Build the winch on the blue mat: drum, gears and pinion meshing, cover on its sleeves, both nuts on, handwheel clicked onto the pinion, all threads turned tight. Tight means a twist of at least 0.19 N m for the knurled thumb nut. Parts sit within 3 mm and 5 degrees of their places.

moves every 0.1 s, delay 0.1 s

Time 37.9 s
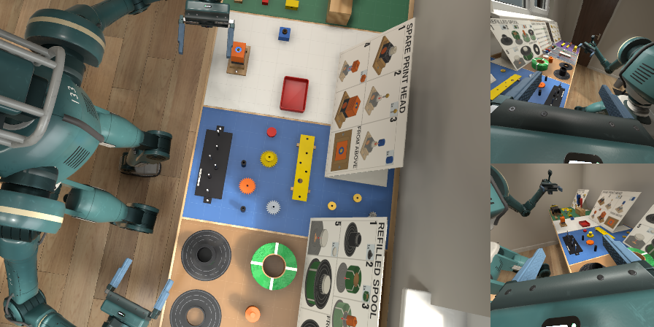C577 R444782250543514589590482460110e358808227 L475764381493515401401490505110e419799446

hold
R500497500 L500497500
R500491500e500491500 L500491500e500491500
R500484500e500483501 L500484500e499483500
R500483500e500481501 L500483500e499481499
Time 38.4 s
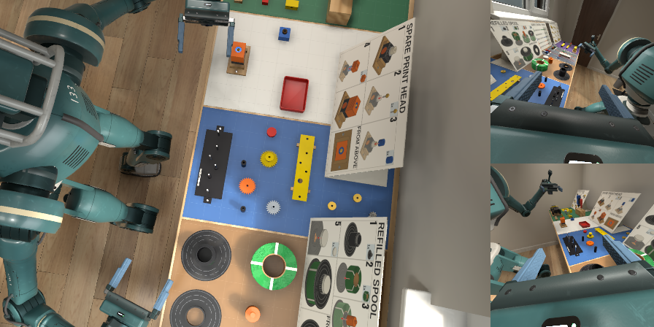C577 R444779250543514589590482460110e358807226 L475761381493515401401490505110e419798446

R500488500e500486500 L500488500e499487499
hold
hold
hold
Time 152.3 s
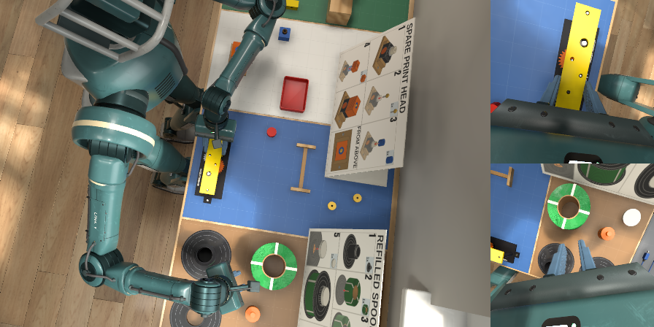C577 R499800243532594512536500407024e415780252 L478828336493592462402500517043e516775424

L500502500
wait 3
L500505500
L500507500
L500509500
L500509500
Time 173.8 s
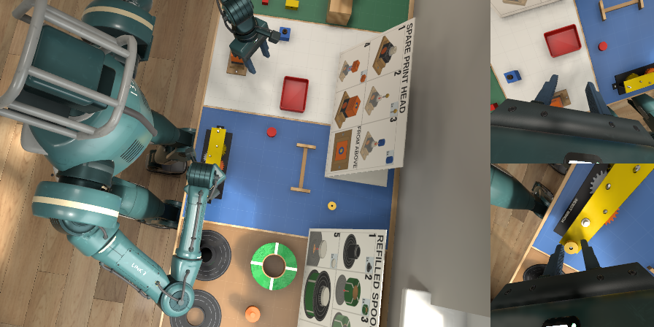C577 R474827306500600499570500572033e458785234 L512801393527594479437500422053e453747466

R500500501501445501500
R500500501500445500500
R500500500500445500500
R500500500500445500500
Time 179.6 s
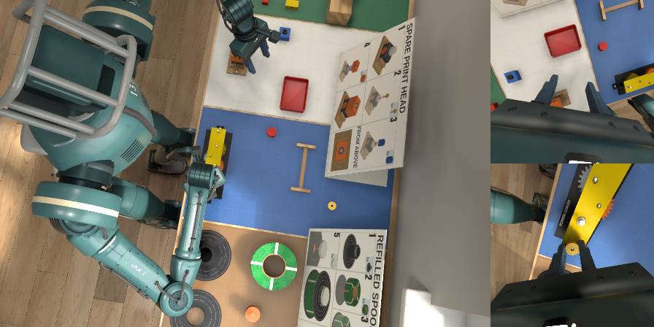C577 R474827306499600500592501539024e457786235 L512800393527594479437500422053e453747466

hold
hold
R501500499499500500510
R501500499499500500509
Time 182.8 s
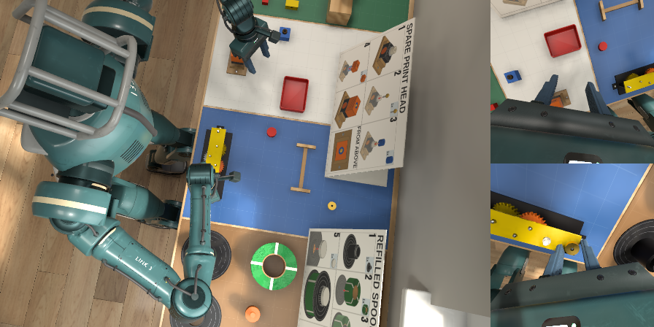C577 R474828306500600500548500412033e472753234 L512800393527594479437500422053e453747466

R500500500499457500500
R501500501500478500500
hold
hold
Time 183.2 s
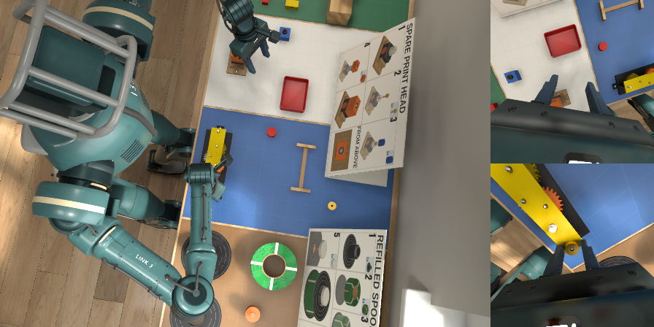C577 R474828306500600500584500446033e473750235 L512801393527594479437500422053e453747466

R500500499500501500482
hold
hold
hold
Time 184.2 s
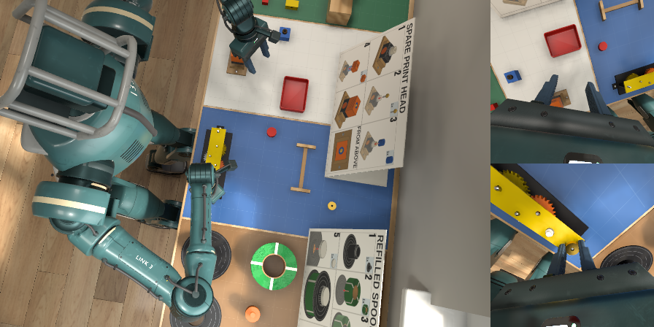C577 R474828306499600500562500422024e472752234 L512801393527594479437500422053e453747466

R500500500500557500500
R500500500500556500500
R500500501500556500500
R500500501500556500500
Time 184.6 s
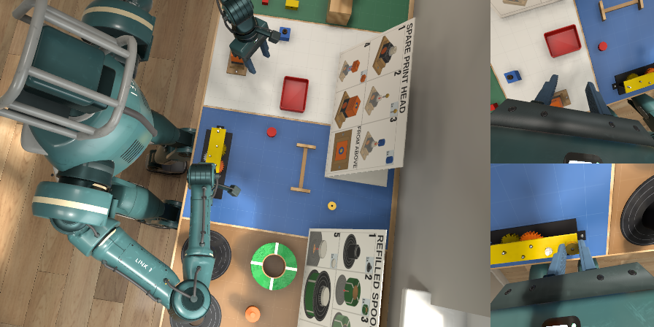C577 R474828306500600500484500401024e471757233 L512800393527594479437500422053e453747466

R500500501500557500500
R500500501500557500500e497509500
R500500502500556500500
R501500502500556500500
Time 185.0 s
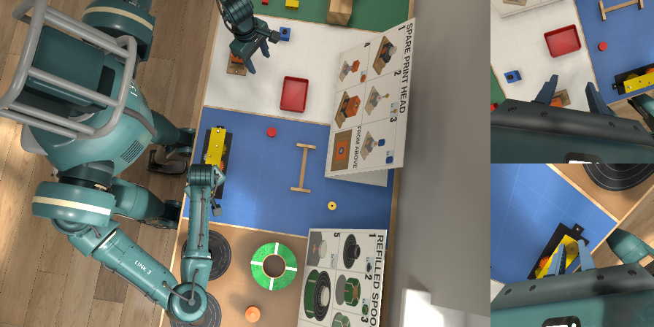C577 R474828306500600500416500446024e469762232 L512800393527594479437500422053e453747466

R501500502500556500500
R501500502501556499500
R501500502501556499500
R502500502501557499500
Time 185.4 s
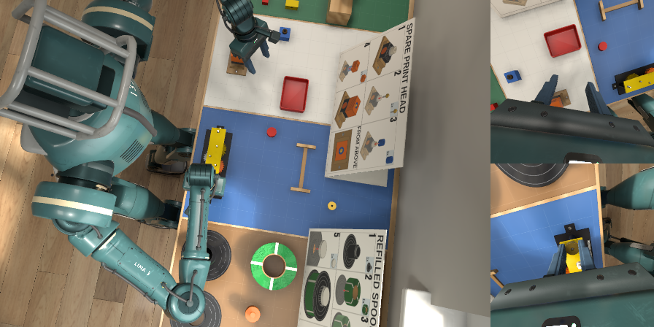C577 R474828306500600499403500526024e466767232 L511800393527594479437500422053e453747466

R502500501500557500500
R501501501500554500500e495512501
R501501501500541500500
R501501501500527500500
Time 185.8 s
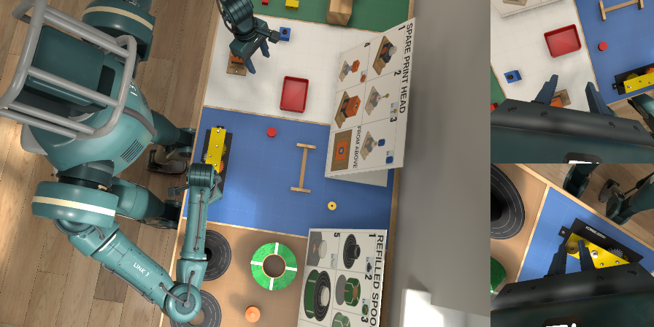C577 R474828306499600500453500588022e464773232 L511800393527594479437500422053e453747466

R501501501500520499500
R501501501500518499500
R501501501500518500500
R501501501500519500500
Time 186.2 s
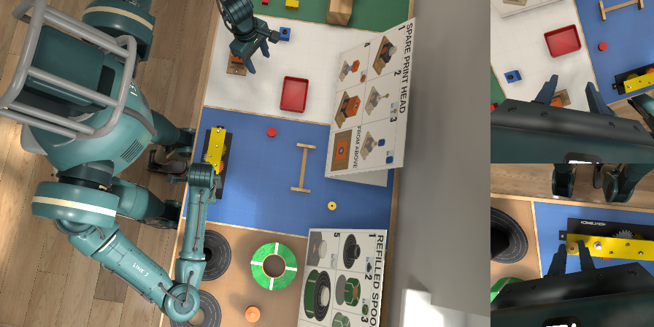C577 R474828306500600500486500599022e463776232 L512800393527594479437500422053e453747466

R501501501500519499500
R501501501500518499500
R501501501500518500500e499502500
R501501501500518500500
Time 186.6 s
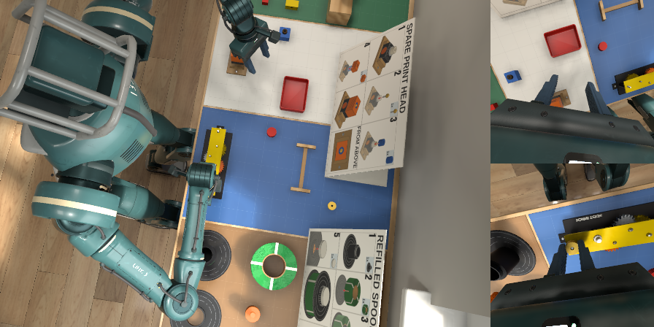C577 R474828306500600500514500599022e461778232 L511800393527594479437500422053e453747466

R501501501500518499500
R501501501500521499500
R501501501500534500500
R501501501500548500500
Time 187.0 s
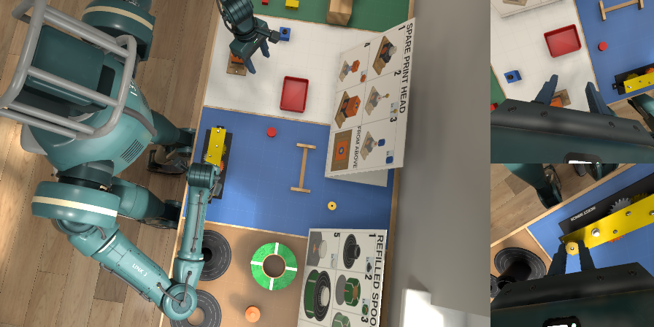C577 R474828306500600500542500591022e461780233 L512800393527594479437500422053e453747466

R501501501500554499500e493514504
R501501501500552499500
R501501501500533500500
R501501501500513500500
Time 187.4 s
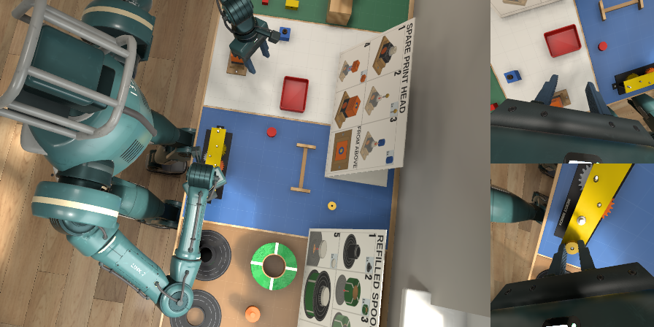C577 R474828306500600500592500539022e457786234 L511800393527594479437500422053e453747466

hold
hold
R500500500500500500500
hold
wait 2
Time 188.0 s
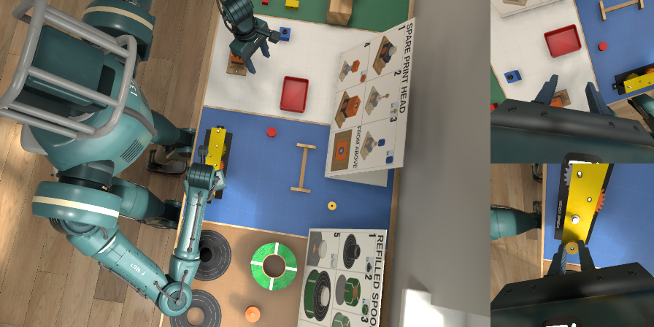C577 R474828306500600500596500527022e457787234 L512800393527594479437500422053e453747466

R500500500500500500510
hold
hold
hold
R500500500500498500500
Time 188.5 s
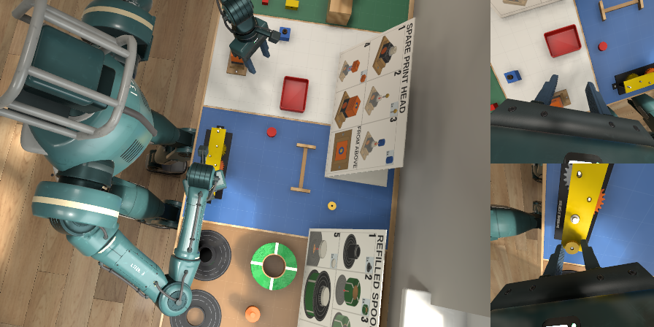C577 R474828306500600500596500527032e457787234 L512800393527594479437500422053e453747466

R501500501500480500500
R501501501500458500500
R501501500500446500500
R500500500500444500500
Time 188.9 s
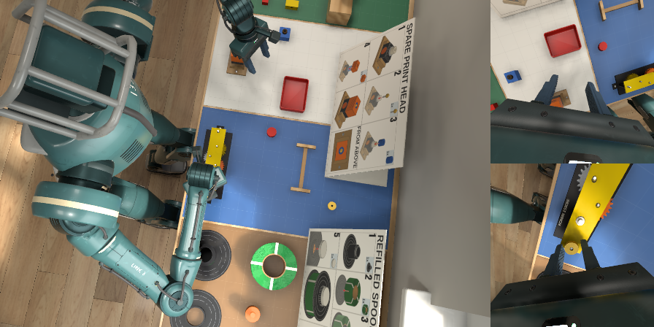C577 R474828306500600500584500555032e458785234 L512800393527594479437500422053e453747466

R500499500500444500500e509482496
R500500500500444500500
R500500500500444501500
R500500500500444501500
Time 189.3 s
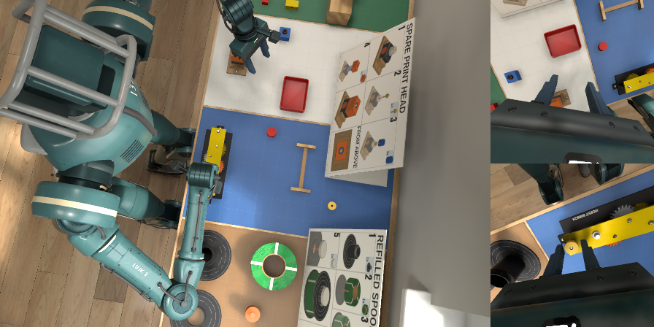C577 R474828306500600500516500599032e462778232 L512800393527594479437500422053e453746466

R500500500500444500500
R500500500500444500500
R500500500500444500500e508484499
R500500500500444501500
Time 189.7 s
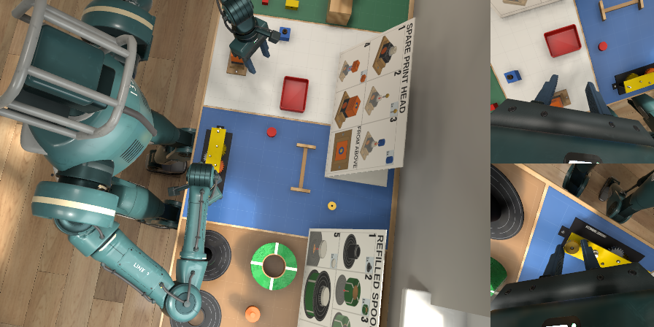C577 R474828306500600500438500578032e464772232 L512800393527594479437500422053e453746466

R500499500500443501500
R500499500500444500500
R500500500500444500500
R500500500500444500500
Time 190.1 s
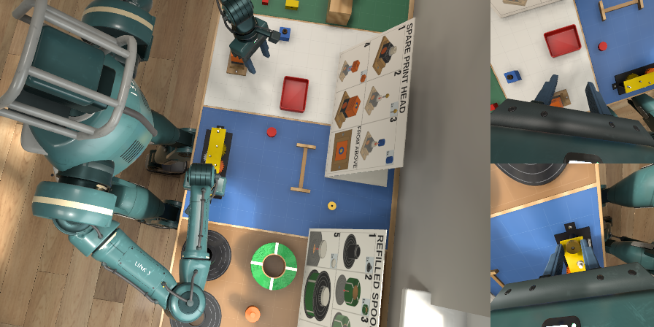C577 R474828306500600500400500507032e467766232 L512800393527594479437500422053e453747466

R500500500500444500500e506484502
R500500500500443500500
R500500500500443500500
R500500500500444500500
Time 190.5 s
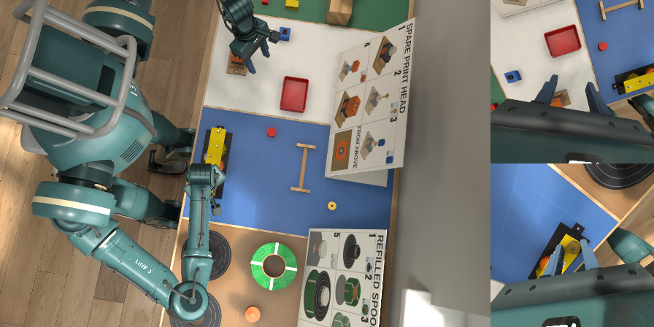C577 R474828306500600500428500430032e470760232 L512800393527594479437500422053e453747466

R500500500500444500500
R500500500500444501500
R500500500500444501500
R501500500500444500500
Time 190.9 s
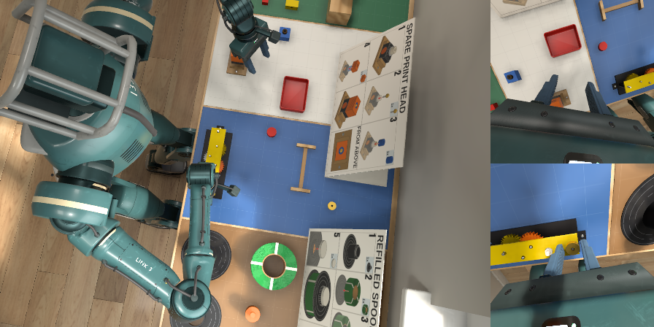C577 R474828306500600500503500400032e471755233 L512800393527594479437500422053e453747466

R500500500500444500500
R500499500500445500500e504487504
R500500500500462500500
hold
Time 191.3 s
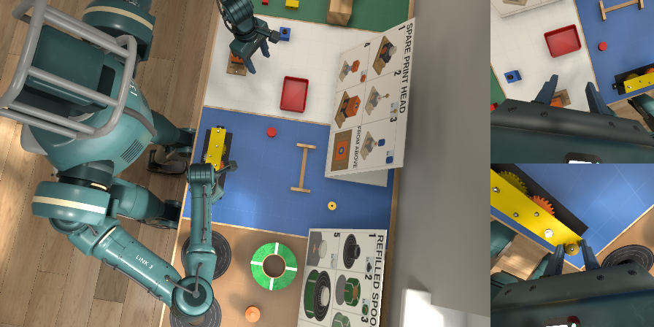C577 R474828306500600500576500434032e473750235 L512800393527594479437500422053e453747466

R500500500500497500500
R500499500500500500482
hold
R500500500
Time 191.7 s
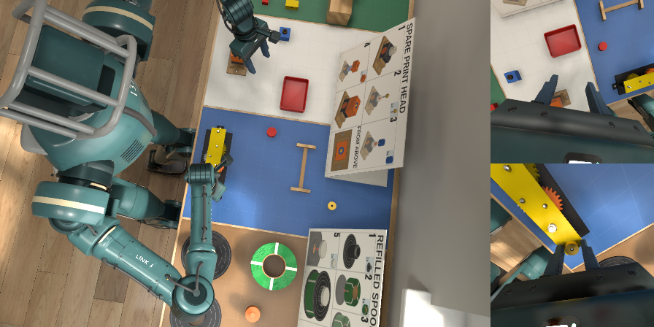C577 R474828306500600500584500446028e473749235 L512800393527594479437500422053e453746466

hold
hold
hold
R501500499500523500500
R501500499500546500500
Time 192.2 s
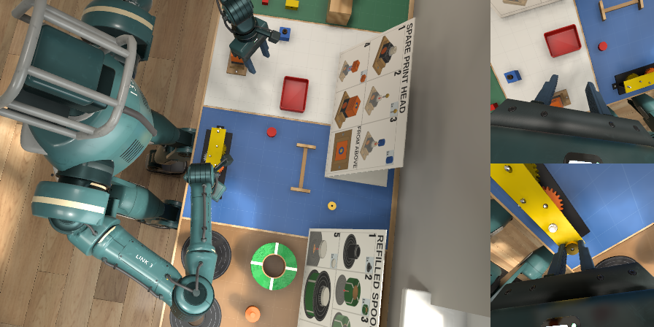C577 R474828306500600500584500445022e473750235 L512800393527594479437500422053e453746466

R501500500500556500500
R500500500500556500500e497509497
R500500500500556500500
R500501500500556500500
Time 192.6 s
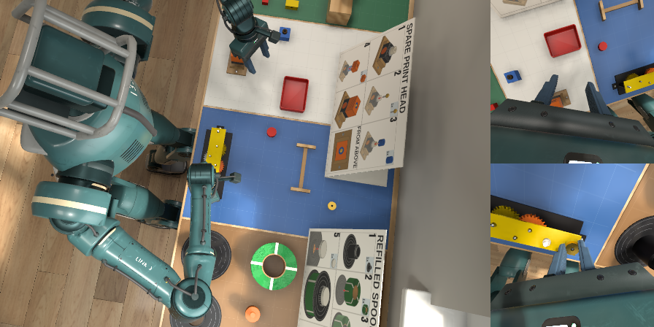C577 R474828306500600500525500403022e472754234 L512800393527594479437500422053e453747466

R500501501500556500500
R500501501500556500500
R500501501500557500500
R500501501500557500500
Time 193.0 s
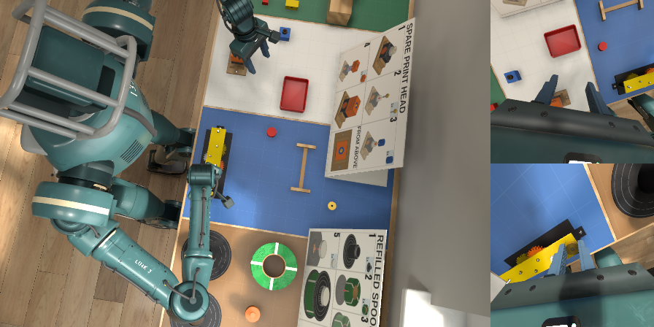C577 R474828306499600500445500416022e470759232 L512800393527594479437500422053e453747466

R500501502500556500500e497511501
R501501502500556500500
R501501502500556500500
R501501502500556499500
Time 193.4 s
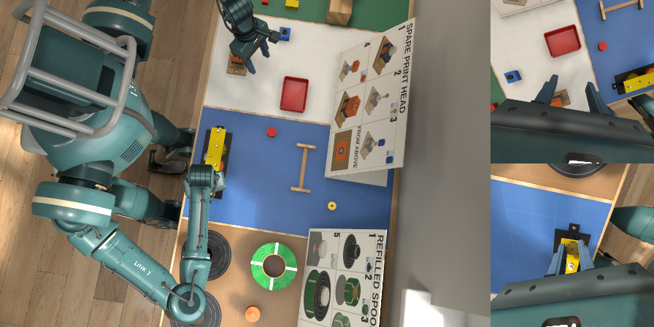C577 R474828306499600500401499485022e467764231 L511800393527594479437501422053e453747466

R501501502500556499500
R502501502500554499500
R502501502500541499500
R502501502500527499500e499504501
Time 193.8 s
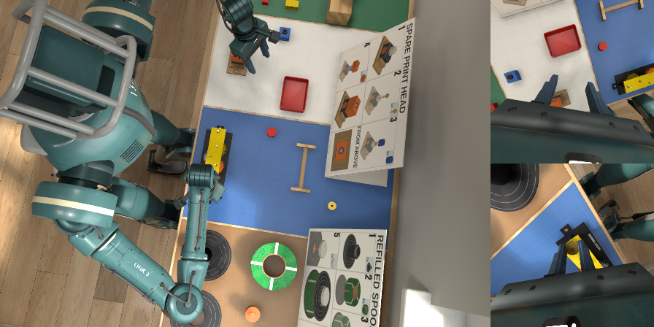C577 R474828306499600499421500562022e465771232 L511800393527594479437500422053e453747466

R502501502501520499500
R503501502500519499500
R503501502500518499500
R503501501501518499500
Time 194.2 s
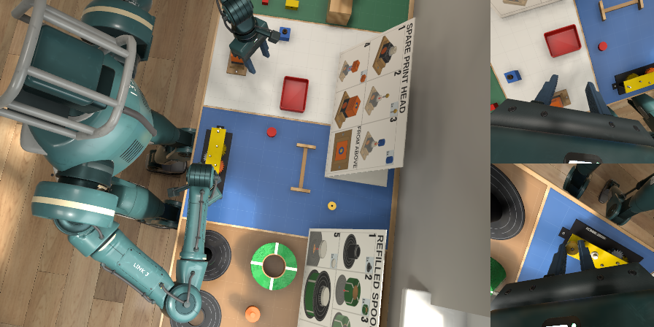C577 R474828306499600499448500585022e464773232 L511800393527594479437501422053e453747466

R503501501501518499500
R503501501500519499500
R503501501500519499500
R503501501500519499500
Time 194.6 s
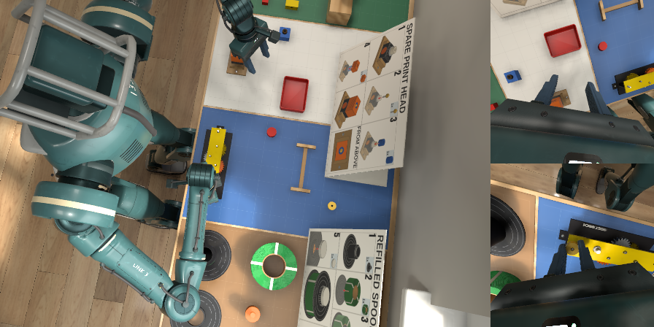C577 R474828306499600500473500596022e463775232 L511800393527594479437500422053e453747466

R503501501500518499500
R503501501500521499500
R503501501500534499500e497507501
R503501501500545499500
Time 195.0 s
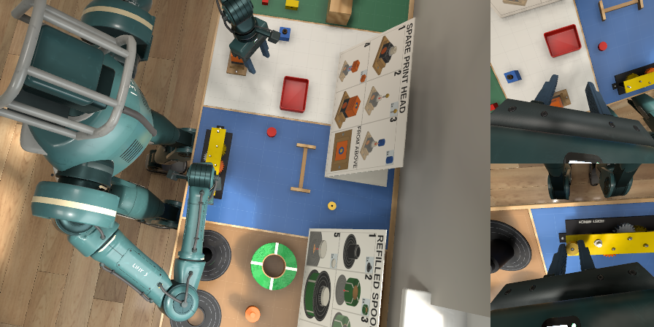C577 R474828306499600500502500600022e462777232 L511800393527594479437500422053e453747466

R503501500500539499500
R503501500499527499500
R502501500499520499500
R502501500499519499500
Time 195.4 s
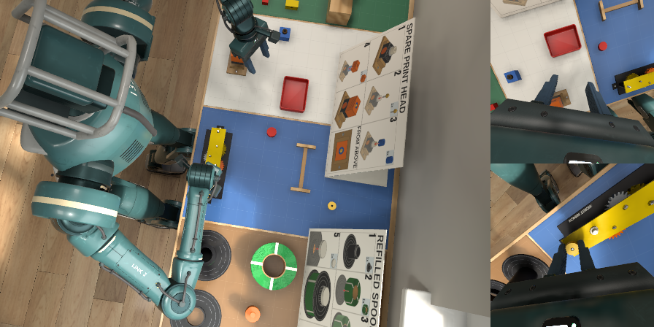C577 R474828306499600500553500585022e460781233 L511800393527594479437500422053e453747466

R502501500500519499500
R502501500500521499500
R502501500499533499500e497507502
R502501500499544499500
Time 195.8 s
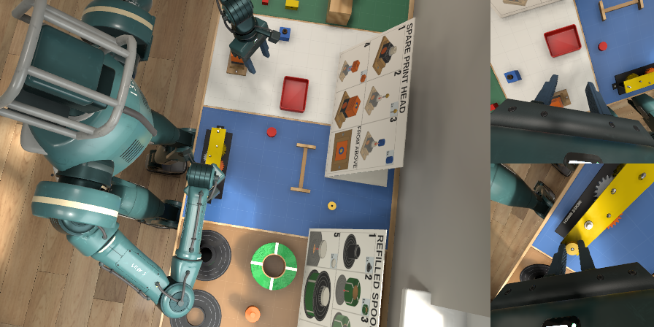C577 R474828306499600500575501566022e458784234 L511800393527594479437500422053e453747466

R502501499500532499500
hold
hold
hold
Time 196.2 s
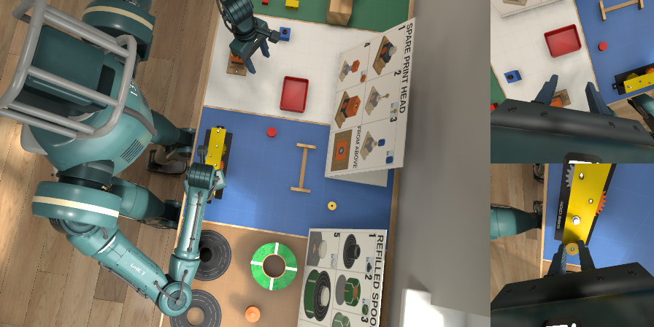C577 R474828306499600500596500529022e457787234 L511800393527594479437500422053e453747466

R500500500500500500500
hold
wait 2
R500500500500499500511
hold
